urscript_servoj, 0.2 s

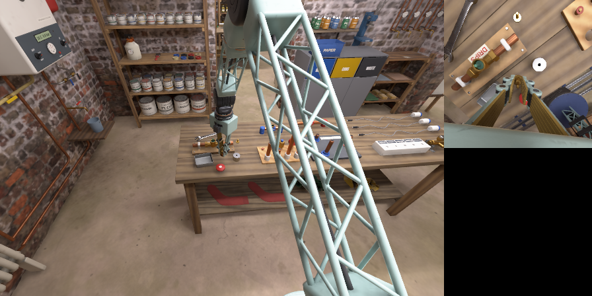R joints -9 50 99 1 31 -126, 829 127 72, 0 1 -100, -71 -70 0, 18. Torso joints 160. Camera 63 203 815, 73 -7 -68, -9 -100 0
servoj([-0.1550, 0.8753, 1.7243, 0.0131, 0.5414, -2.2068])
rq_move(229)
set_torso([0.160])

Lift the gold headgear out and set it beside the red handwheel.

servoj([-0.1556, 0.9097, 1.7277, 0.0071, 0.5044, -2.2013])
rq_move(255)
